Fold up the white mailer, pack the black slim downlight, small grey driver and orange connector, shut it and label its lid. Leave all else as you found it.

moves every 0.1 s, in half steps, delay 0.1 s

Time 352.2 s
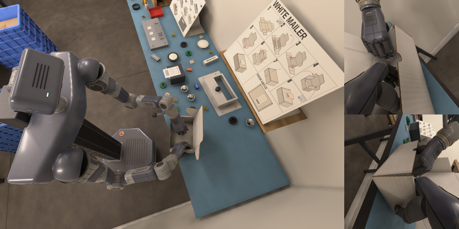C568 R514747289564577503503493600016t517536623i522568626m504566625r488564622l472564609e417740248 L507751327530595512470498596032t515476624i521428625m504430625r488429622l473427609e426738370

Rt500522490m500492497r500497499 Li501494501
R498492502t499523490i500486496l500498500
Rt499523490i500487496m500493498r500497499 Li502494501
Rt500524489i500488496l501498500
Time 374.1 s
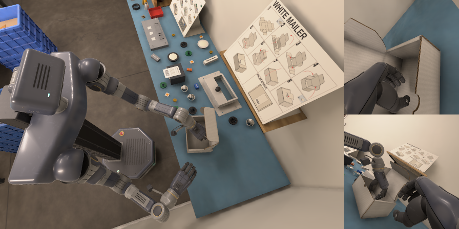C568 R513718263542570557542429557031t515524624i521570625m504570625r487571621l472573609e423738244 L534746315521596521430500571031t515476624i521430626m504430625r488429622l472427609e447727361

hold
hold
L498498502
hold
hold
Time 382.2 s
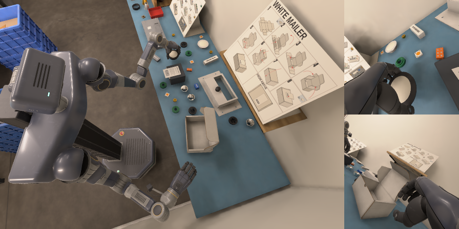C568 R513718264542570557542429557031t515524624i521570625m504570625r487571621l472573609e423738244 L496739467501600500413501451079t515498624i521403625m504405625r488407622l473408608e436725400

L510446411498526498500
L513460405498526498500
L515474401498526500500
L518486397500526500500
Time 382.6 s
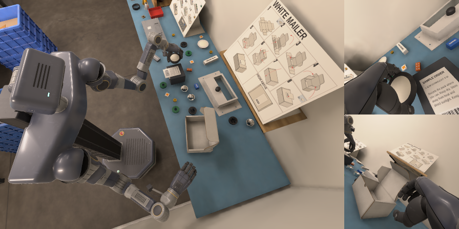C568 R513718264542570557542429557031t515524624i521570625m504570625r487571621l472573609e423738244 L499729448502600500405502468079t515498624i521403625m504405625r488407622l473408608e437726396

L518496395500526498500
L516500395498524498500
L516502397498524498500t499478499i500513502m501504500r500504500
L518506397498524498500
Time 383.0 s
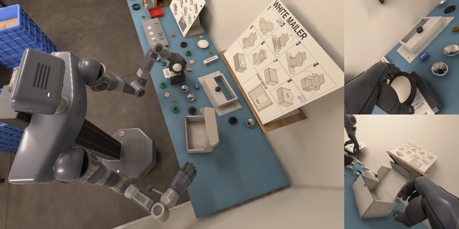C568 R513718264542570557542429557031t515524624i521570625m504570625r487571621l472573609e423738244 L503728425503600499401503487079t515498624i521403625m504405625r488407622l473408608e436730388

L520506398498524498500
L517506399498526498500
L517506399498526498500
L518506397498526498500
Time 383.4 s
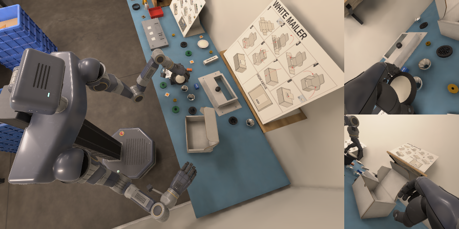C568 R513718264542570557542429557031t515524624i521570625m504570625r487571621l472573609e423738244 L507730402505600498400505506079t514497624i522402625m504405625r487408621l473408608e434734381

L516502397500526498500
L513502399500526498500
L513498399498526498500
L511496399498528498500t501479500i499515502r501504500
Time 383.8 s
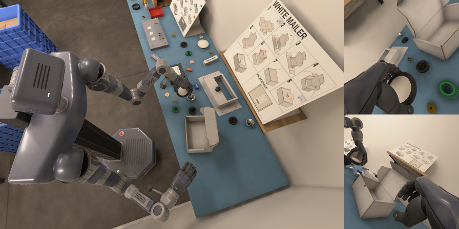C568 R513718264542570557542429557031t515524624i521570625m504570625r487571621l472573609e423738244 L511731380505600497403506525079t514497624i522402625m504405625r487408621l473408608e432735376

L511494399499528496500
L511492399499526496500
L509488398498526498500
L511486399500526498500
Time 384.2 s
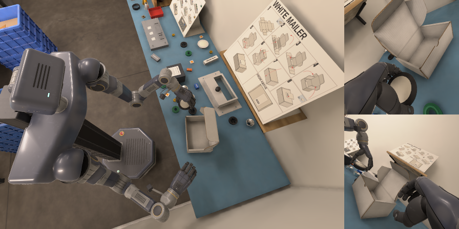C568 R513718264542570557542429557031t515524624i521570625m504570625r487571621l472573609e423738244 L514729354507600495412508547079t514498624i522403625m504406625r488409621l473408608e435734371

L515486399500526498500t502478499i499513501m499504500
L519482402498526498500
L522482410499526496500
L523484420499522496500
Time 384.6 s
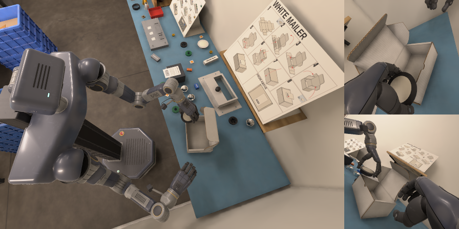C568 R513718263542570557542429557031t515524624i521570625m504570625r487571621l472573609e423738244 L519726333507600494423509564078t515497624i522403625m504406625r488409621l473408608e443730367

R498498502 L515488446498514498500
L505492476
L499498496500502500500
hold
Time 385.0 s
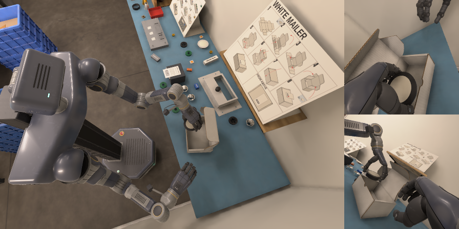C568 R513718263542570557542429557031t515524624i521570625m504570625r487571621l472573609e423738244 L521725325507599493428510568078t515497624i522403625m504406625r488409621l473408608e446728365

hold
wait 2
L497498506i499515502
hold
hold
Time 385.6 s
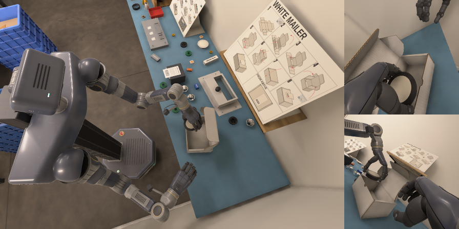C568 R513718263542570557542429557031t515524624i521570625m504570625r487571621l472573609e423738244 L521725325507600493428510569078t515497624i522403625m504406625r488409621l473408608e446728365

hold
L526524501502500502500
L550550501505500505500
L544568500507500507500
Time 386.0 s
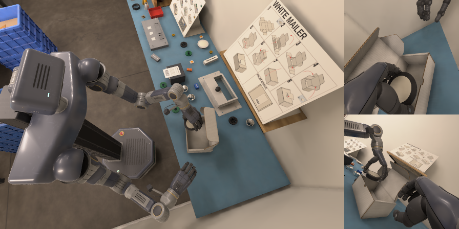C568 R513718263542570557542429557031t515524624i521570625m504570625r487571621l472573609e423738244 L523727326506600494428509569078t515497624i522403625m504406625r488409621l473408608e447727365

L526576499507500507500
L514578502505500505500
L508570501506500503500
L502550500
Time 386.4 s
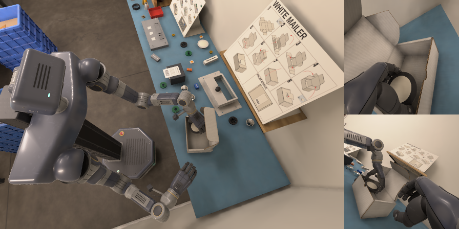C568 R513718263542570557542429557031t515524624i521570625m504570625r487571621l472573609e423738244 L530743326501600499428502569078t515497624i522403625m503406625r488409621l473408608e447727365

L500530500500500500500t500484500i499511501m501503500r500502501
Lt500495500i500504500m500501500r500501500
L498502502t500501500i500499500m500499500r500499500l500499500
Lt500502500i500498500m500498500r500498500l500498499
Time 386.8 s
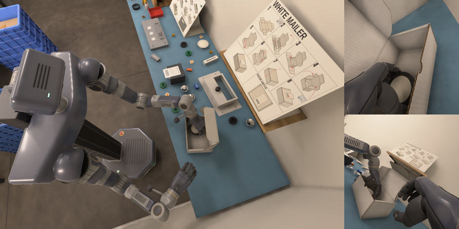C568 R513718263542570557542429557031t515524624i521570625m504570625r487571621l472573609e423738244 L531751326500600500428500569079t515498624i522402625m504406625r487408622l473408608e445728365

Lt500503500i500497501m500497500r500497500l500497499
Lt500503500i500496500m500496500r500496500l500495498
Lt500513498i500494499m500490500r500488500l499490496
Lt500511499
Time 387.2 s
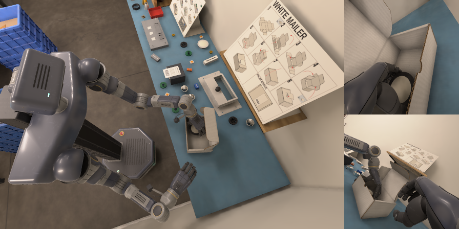C568 R513718263542570557542429557031t515524624i521570625m504570625r487571621l472573609e423738244 L531751326500600500428500569087t515502624i522398625m504402625r487405621l473405607e445728365

Lt500507500i499499500m500495500l499494497
hold
Ll500497498
hold
